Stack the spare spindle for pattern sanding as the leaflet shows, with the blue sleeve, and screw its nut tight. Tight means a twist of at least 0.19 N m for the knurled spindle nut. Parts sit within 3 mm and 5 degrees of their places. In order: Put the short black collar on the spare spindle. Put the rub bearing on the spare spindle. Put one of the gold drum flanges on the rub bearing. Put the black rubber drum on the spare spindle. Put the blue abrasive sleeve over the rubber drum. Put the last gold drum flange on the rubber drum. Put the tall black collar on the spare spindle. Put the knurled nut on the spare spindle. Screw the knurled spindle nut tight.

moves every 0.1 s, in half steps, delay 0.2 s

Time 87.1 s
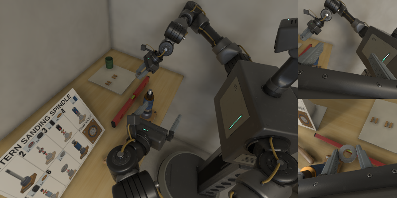C549 R504652421442580487479500598041e568589485 L525608332550507586586485451110e534640235

R550470400499464498500
R548488407499466498500
R537502424500472500500
R525508449500482500500
R514506474500490500500
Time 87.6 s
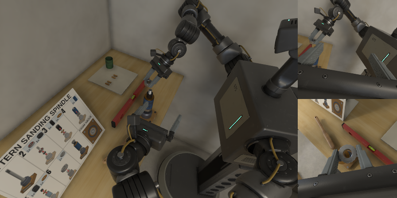C549 R516644396448580471451500587041e564580476 L526608332550507586586485451110e534640235

hold
hold
hold
hold
R500502500
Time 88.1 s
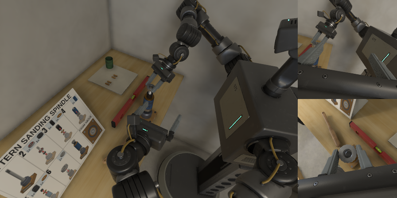C549 R519645391450580468445499584041e561580473 L526608332550507586586485451110e534640235

R500506500
R500508500
R500510500
R500510500
R503512501
R503512501
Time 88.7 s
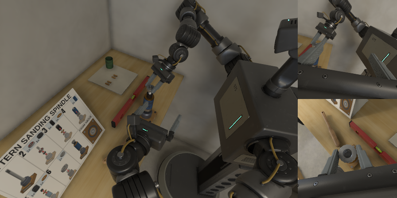C549 R519647391450580468445499584041e561581473 L526608332550507586586485451110e534640235

R500512500
R500510500
R500510500
R500498500
hold
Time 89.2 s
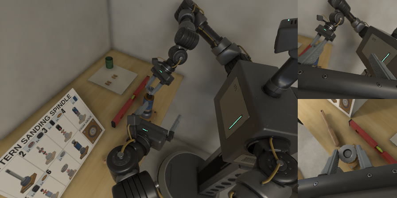C549 R519650391450581468445500584041e560583473 L526608332550507586586485451110e534640235

hold
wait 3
R500500500500500500514
R500500500500500500512
hold
hold
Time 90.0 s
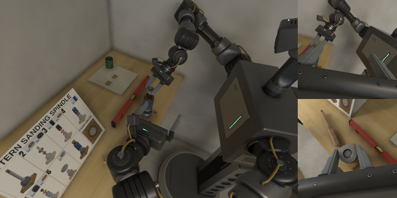C549 R519650391450580468445500584042e560583473 L526608332550507586586485451110e534640235

hold
R503500501502496496500
R503500501507492493500
R502500499512486489500
R502502499515482487500
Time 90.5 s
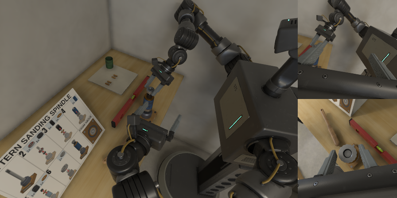C549 R519650391452582468444500583053e560583473 L526608332550507586586485451110e534640235

R503504498517480486500
R503504501520478484500
R504502502522476483500
R503502501522474483500
R503502501522474483500
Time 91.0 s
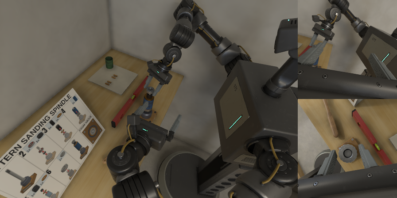C549 R519650391468591474430496572053e558580469 L526608332550507586586485451110e534640235

R503502501522474483500e488468450
R504502502522476483500e493456444
R504500502522476483500
R502500503520476484500e494464441
R502500503519478485500e498462441
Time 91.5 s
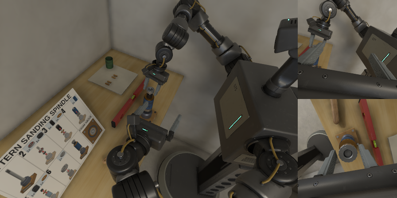C549 R520651392487598487416496554053e554573458 L525608332550507586586485451110e534640235

R499500503515484487500
R501498502512488489500
R501500502507492493500
R501500502503496498500
hold
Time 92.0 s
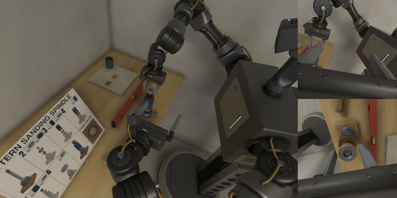C549 R520651392500600499408500539053e553566445 L526608332550507586586485451110e534640235

R501500502500500500472
hold
hold
hold
hold
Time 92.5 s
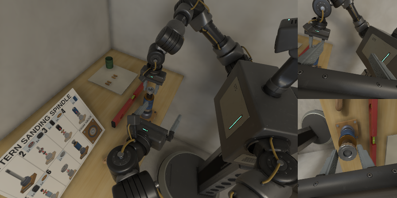C549 R520651393500600500408500539042e553566443 L526608332550507586586485451110e534640235

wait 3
R502500499500542500500e502498499
R502500499500584500500e507490495
R502500499500606500500
R502500499500606500500
R502500499500608500500e502498499
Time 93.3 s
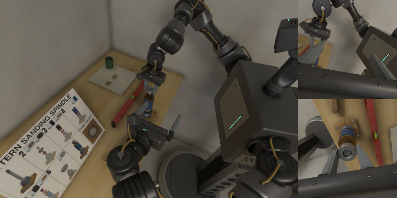C549 R520651393500600500422500563042e553565443 L525608332550507586586485451110e534640235

R502500499500610500500
R502500499500608500500e499502498
R502500499500608500500e499498498
R502500499500608500500e502494496
R502500499500608500500
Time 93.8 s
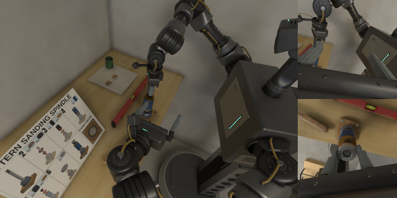C549 R520651392500600500504500600042e553566444 L525608332550507586586485451110e534640235

R502500499500608500500e497506499
R502500499499608498500e502496496
R502500499499608498500
R502500499500610500500e496506501
R502500499500608500500e499500498
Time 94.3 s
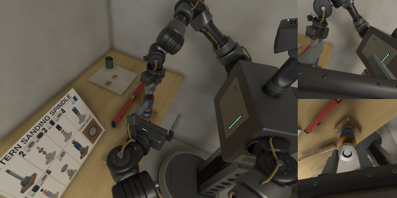C549 R520651392500600500583500556042e553565443 L525608332550507586586485451110e534640235

R502500499500608500500e502494496
R502500499500608500500
R502500499500610500500e497506502
R502500499500608500500e502496499
R502500499500608500500
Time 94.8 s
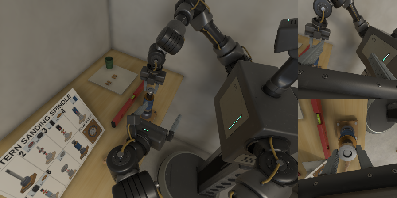C549 R520651392500600500594500465042e553566443 L525608332550507586586485451110e534640235

R502500499500608500500e497506502
R502500499500602500500
R502500499500566500500
hold
hold
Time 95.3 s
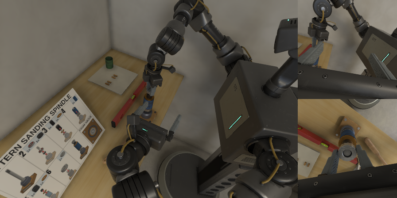C549 R520651392500600500528501404042e553567443 L525609332550507586586485451110e534640235

hold
R502500499500500500514
R502500499500500500509
hold
hold
R500500500500476500500
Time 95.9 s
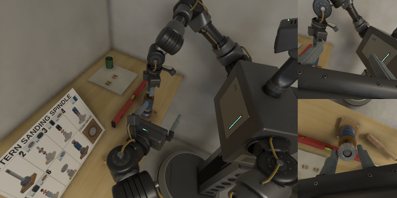C549 R520651392500600500516500401051e552567444 L526608332550507586586485451110e534640235

R498500501500432500500e506488498
R500500500500398500500
R501500502500386500500
R502500499500384500500e511482495
R500498500500384500500
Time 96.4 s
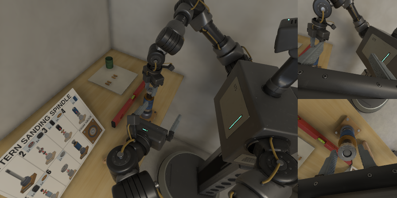C549 R520651392500600500561500421051e553566443 L526608332550507586586485451110e534640235

R500498500500384500500
R500500500500384500500e512484492
R500500500500384500500
R501500502500384500500
R501498502500384500500e510480490
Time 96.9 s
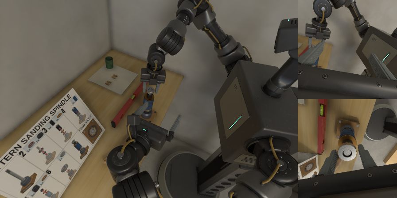C549 R520651392500600500599500511051e555562441 L526609332550507586586485451110e534640235

R500500500500384500500
R500500500500386500500
R500500500500382500500e513482487
R500500500500382500500
R502500499500384500500
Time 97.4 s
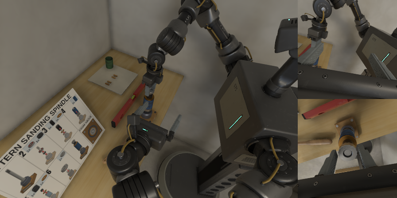C549 R520651392500600500543500590051e558558438 L526608332550507586586485451110e534640235

R503500501500386500500e513482487
R501500502498384501500
R498498501498384501500e504496499
R500498500500384500500
R498500501500384500500e498504501
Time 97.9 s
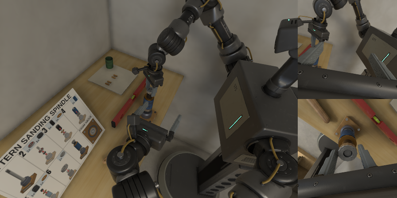C549 R520651392500600500446500584051e561553435 L526608332550507586586485451110e534640235

R500500500500384500500
R500500500500384500500e498502501
R500498500500384500500e497502502
R500500500500384500500
R500500500500382500500e498502501
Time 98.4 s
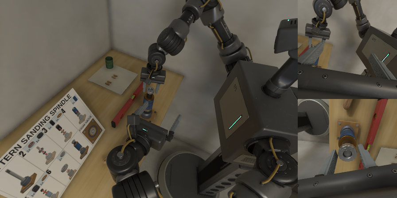C549 R520651392500600500400500498051e561553434 L526608332550507586586485451110e534640235

R500500500500384500500
R500500500500384500500
R500500500500408500500
R503500501500450500500
hold
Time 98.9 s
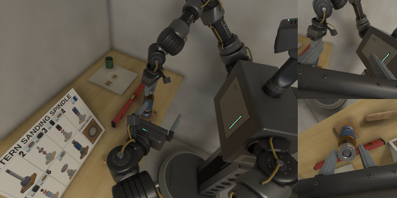C549 R520651392500600500448500415051e561553434 L525608332550507586586485451110e534640235

hold
R498500501500502500474
hold
hold
hold
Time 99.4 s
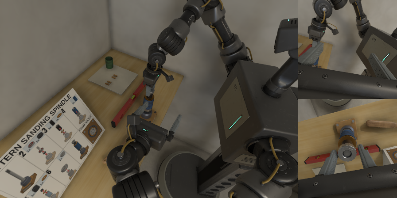C549 R520651392500600500459500409043e562552433 L526608332550507586586485451110e534640235

R502500499500524500500
R502500499500566500500
R502500499500600500500
R502500499500614500500
R502500499500618500500
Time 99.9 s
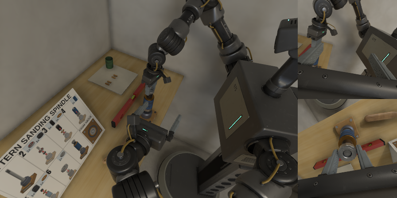C549 R520651392500600500435500424041e561553434 L525608332550507586586485451110e534640235

R502500499500618500500
R502500499500616500500e491514511
R502500499500616500500
R502500499500616500500
R502500499500616500500
